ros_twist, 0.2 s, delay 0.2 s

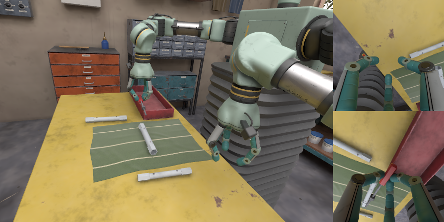R 478 -178 95, 0 0 -100, -100 9 0, 11, tips 0 -18 146, 7 9 142, -7 9 142. L 357 234 96, 0 0 -100, 100 0 0, 50, tips 0 33 147, 28 -17 147, -28 -16 147. Base. Camera 653 512 373, -36 -83 -42, -93 36 8

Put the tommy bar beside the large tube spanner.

right_twist: {linear: {x: -0.049, y: 0.204, z: -0.044}, angular: {x: -0.01, y: 0.00, z: 0.14}}
right_gripper: {position: 0.000}
right_thumb: {thumb_x: 0.000, thumb_y: 0.000, thumb_z: 0.000}
right_index: {index_x: 0.000, index_y: 0.000, index_z: 0.000}
right_middle: {middle_x: 0.000, middle_y: 0.000, middle_z: 0.000}
left_twist: {linear: {x: 0.000, y: 0.002, z: -0.001}, angular: {x: 0.00, y: 0.00, z: 0.00}}
left_gripper: {position: 0.050}
left_thumb: {thumb_x: 0.000, thumb_y: 0.000, thumb_z: 0.000}
left_index: {index_x: 0.000, index_y: 0.000, index_z: 0.000}
left_middle: {middle_x: 0.000, middle_y: 0.000, middle_z: 0.000}
cmd_vel: {linear: {x: 0.000, y: 0.000}, angular: {z: 0.00}}
